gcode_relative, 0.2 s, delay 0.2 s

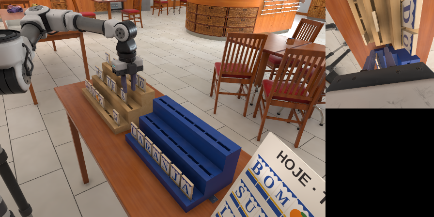R 623 25 187, 0 0 -100, 100 0 0, 26. Base. Camera 269 -709 592, 49 69 -52, 82 -57 2

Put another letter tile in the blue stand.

G91 G1 X1.9 Y16.4 Z-10.2
